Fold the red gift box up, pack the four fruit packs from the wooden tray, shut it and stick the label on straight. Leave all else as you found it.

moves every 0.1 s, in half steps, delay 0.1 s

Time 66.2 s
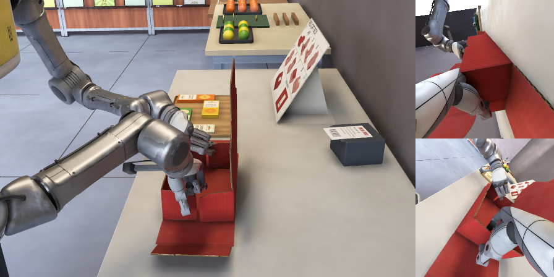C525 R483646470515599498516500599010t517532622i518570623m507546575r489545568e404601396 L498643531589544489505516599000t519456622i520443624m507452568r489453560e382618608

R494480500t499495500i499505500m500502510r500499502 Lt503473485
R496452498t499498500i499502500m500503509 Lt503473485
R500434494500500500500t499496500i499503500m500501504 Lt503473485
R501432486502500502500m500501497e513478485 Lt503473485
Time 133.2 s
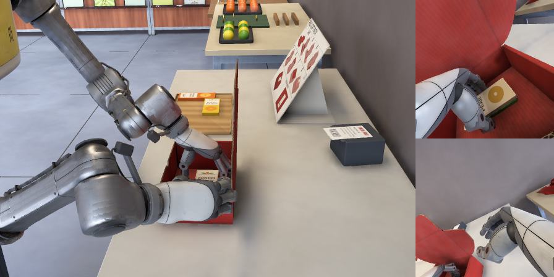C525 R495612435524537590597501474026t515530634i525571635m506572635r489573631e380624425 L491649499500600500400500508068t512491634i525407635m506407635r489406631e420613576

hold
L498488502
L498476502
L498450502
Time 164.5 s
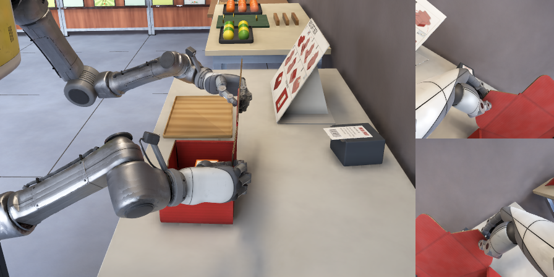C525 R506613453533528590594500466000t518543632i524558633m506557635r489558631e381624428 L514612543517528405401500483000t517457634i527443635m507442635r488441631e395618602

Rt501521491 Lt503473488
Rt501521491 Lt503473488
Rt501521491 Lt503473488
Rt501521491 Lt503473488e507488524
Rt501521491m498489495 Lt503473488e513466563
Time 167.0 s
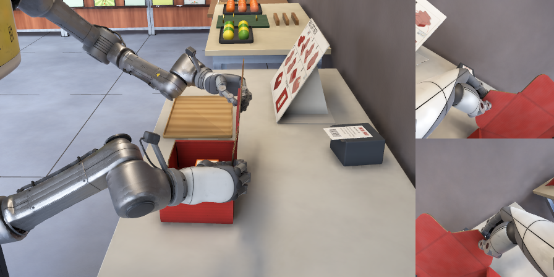C525 R506612453533528590594500466000t517543633i524557633m507556635r489557631e379620412 L514612543517528405402500483000t517456634i524442635m507442635r489442631e406593632

Rt500521491e505448402 Lt502474489
Rt500520491m499488494e510446413 Lt502474489
Rt500520491e514448427 Lt502474489
Rt500520491e517452437 Lt502474488
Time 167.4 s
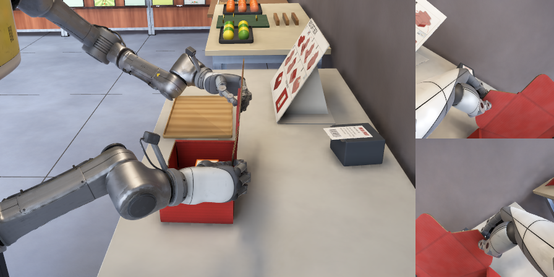C525 R506613453533528590594500466000t517543633i524557633m507556635r489557631e380609394 L514612543517528405402500483000t517456634i524442635m507442635r489442631e406593632

Rt500520491e517456447 Lt502474488r500504498
Rt500520491e518460457 Lt502474488
Rt500520491m498488493e516464467 Lt502474488
Rt500520491e517470473 Lt502474488r500503499
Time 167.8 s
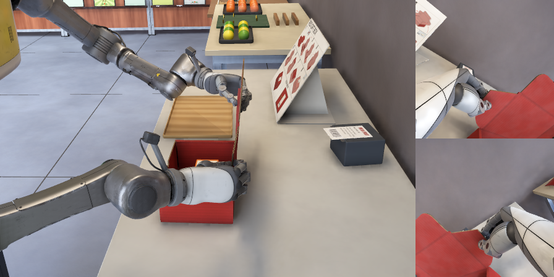C525 R506613453533528590594500466000t517543633i524557633m507556635r489557631e383601385 L514612543517527405402500483000t517456634i524442635m507442635r489442631e406593632

Rt500520491e515474477 L498498500t502474488
Rt500520492e515478481 Lt502474488
Rt499520492e513480485 Lt502474488
Rt499520492e513484489 Lt501474488
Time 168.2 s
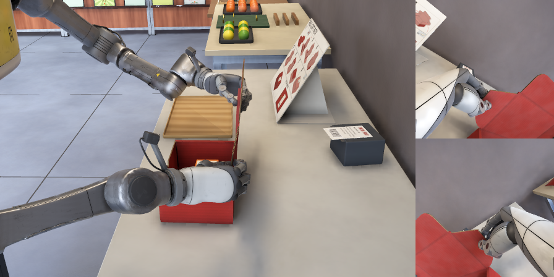C525 R506612453533528590594500466000t517543633i524557633m505556635r489557631e385597381 L514612543517527405402500483000t517456634i524442635m507442635r489442631e406593632

R490500503500506500500t499521491 L490498499500494500500t501474488e496508494
R474500509500520500500t499521491e462546534 L474500493500478500500t501474488e467534484
R461498516500534500500t499520491e437576565 L459500490500466500500t501474488e440558471
R455500520502540500500t499520492 L451500487498462500500t501475488r500504498
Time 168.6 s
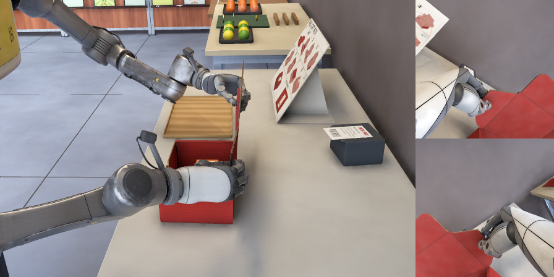C525 R503612454544528585589500454000t517543633i524557633m505556635r489557631e378604386 L511612543529528409405500470000t518456634i524442635m507442635r489441631e400598630

R457500524502540500500t499520491 L453500482498462500500t501475488
R462500530502540500500t499520491 L457500476498462500500t501475488
R464500536502540500500t498520491 L458500470500460500500t501475488r500503499
R468500540502540500500t498520491e456562649 L460500466500460500500t501475488e449570401
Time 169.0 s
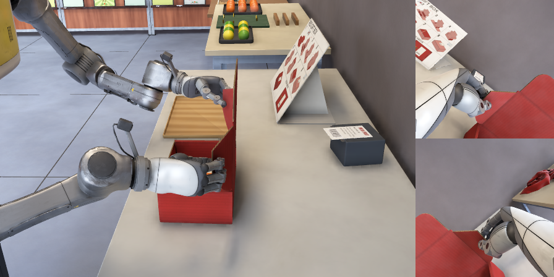C525 R496612457563528572575500434000t517543633i524557633m505556635r489556630e365620410 L504612540550528418415500448000t518456634i524442635m507442635r489442630e386613617

R472502544502540500500t498521492r500498500e468548648 L464500460498460500500t501475489e454564388
R479502549502540502500t498521491r500499500e481534639 L470500454498462500500t501474489e464558378
R485502553500538502500t498521491e496522622 L475500447498462500500t501474488e471548373
R495502552500536500500t498522491r500499500e511512602 L483500445500464500500t501474488i498514494e488534380
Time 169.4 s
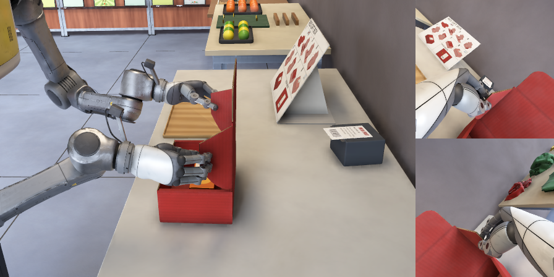C525 R491612466583528549551500414000t517542633i524557633m505556634r489555630e360628437 L498612533573528438435500424000t517457634i524442635m507442635r489444630e378624594

R497504548502530500500t498522491i499494498e518506573 L487502449500470500500t501473487e499520408
R494508538502520500500t498523490e514502541 L486506459500482500500t501473487i498514494e499510442
R485514529502510500500t498524490r500499500e502500508 L478514471500492500500t501473488e486506471
R475524519t498524490e489500483 L471522481t501474488i497515494m498511496
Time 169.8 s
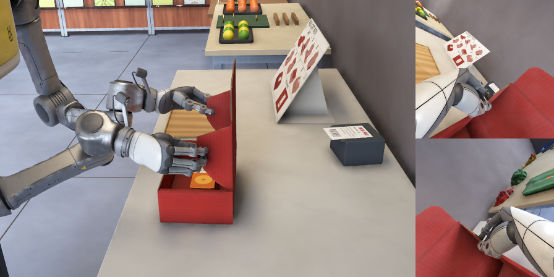C525 R490613471590527533535499406002t517540634i524558633m505557635r489554630e361628447 L496613529583528452450500413001t517457634i526440636m508440635r489445630e376627580

R471534514t503526489i498490496m501490496r500499500e477500477 L465532486t501474488
R468540510t503526489r500499500 L465540490t501474489
R470544508t503525489m501488495 L470544492t501475489
R476544503t502524489r500499500 L476546497t501475489
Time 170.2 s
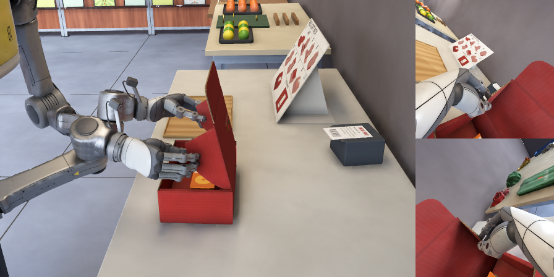C525 R484619472591527532533499406002t517542633i524560634m507560637r489553630e355628444 L489619528584526453451501413002t517456634i527438636m506439637r489445630e369628581

R480542497t502523490m499485493 L482542501t501475489
R486538493t502522490m497484492r500499500 L486538505t501475489
R490532493t502522490 L492532504t501476489i495519492
R494526494t502522491 L496528504t501476489e497496522
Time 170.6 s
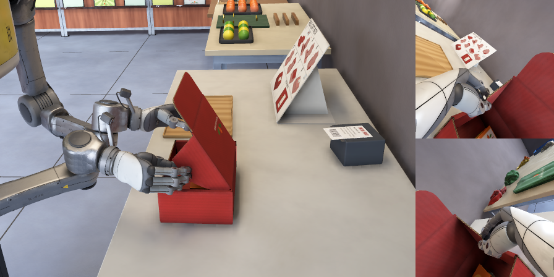C525 R480626471591526533534500406000t517543633i524559634m506559637r489552630e350628441 L485626530584526452450501413001t518456634i527439636m506440636r489445630e364627584

R496518496t502522491m501486493r500501500 L498520502t501476489
Rt502522490i499490496 Lt501476489
R498514498t502522490 Lt501476489m500511494
Rt502523490m499486492r499500500 Lt501476489
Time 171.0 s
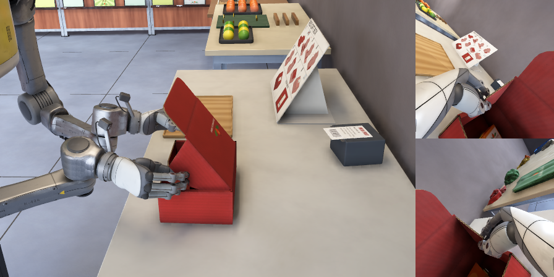C525 R480627471591526534535500406000t517542633i524558633m507559637r489551630e350627441 L485627531584526452450501414000t518456634i528439636m506440636r489445630e364627585

Rt502523490 Lt501476489
Rt502520492i499492497m499488493 Lt502474488i494519492m499512494
R498510498t501508497i500497499m500495498r499500500 Lt503465482i493524489m499515492r500502500
R498504498t500499500i500501500m501500500r500501500 Lt503464481i493525489m499516492
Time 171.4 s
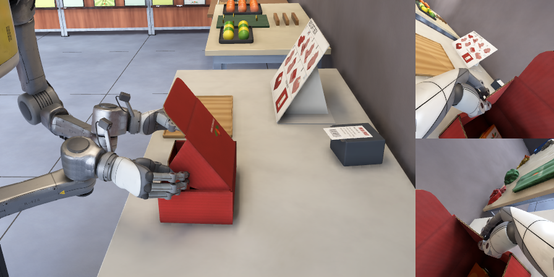C525 R480627471591526534535500406001t517542633i524559633m507559636r489551630e350627441 L485627531584526452450501414000t518455634i527439636m507440636r489445630e365627585

R498500498m500501500 Lt504464481i494525488r500502499
R498496498i500501500r500502500 Lt504464480m498516491r500502499
R498490498t500500499i500501500m500501500r500502500e502498492 Lt504464480i495525487
R496488498t500499500m500501500e502498492 Lt504464480m500515492
